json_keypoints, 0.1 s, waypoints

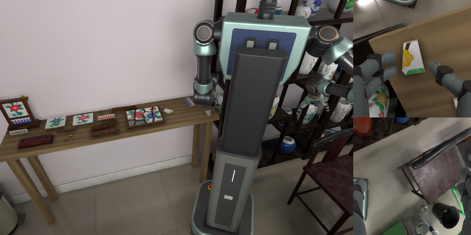R 274 -382 207, 40 -28 -87, 9 -94 34, 126, tips 0 -75 146, 12 74 147, -12 74 147. L 358 220 49, 0 0 -100, -22 97 0, 44, tips 0 31 145, 12 -30 147, -12 -30 146. Base. Camera -965 67 946, 77 23 -60, 28 -96 0
{"right": {"points": [226.3, -348.5, 311.8, 267.8, -314.0, 182.1, 280.4, -450.7, 232.1], "thumb": [0.0, -74.9, 145.6], "index": [11.5, 73.6, 146.7], "middle": [-11.5, 73.6, 146.7]}, "left": {"points": [358.6, 219.8, 169.0, 351.2, 250.8, 48.9, 365.6, 188.4, 49.0], "thumb": [0.0, 31.3, 145.2], "index": [11.5, -30.1, 146.7], "middle": [-11.5, -29.5, 146.5]}, "base": [0.0, 0.0, 0.000]}

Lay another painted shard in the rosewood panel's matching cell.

{"right": {"points": [226.8, -347.9, 311.9, 268.4, -313.5, 182.1, 281.0, -450.1, 232.2]}, "left": {"points": [366.0, 221.9, 156.5, 358.7, 252.6, 36.5, 372.9, 190.9, 36.5], "thumb": [0.0, 30.4, 145.2], "index": [11.5, -29.9, 146.9], "middle": [-11.5, -28.8, 146.3]}, "base": [0.0, -0.5, 0.000]}
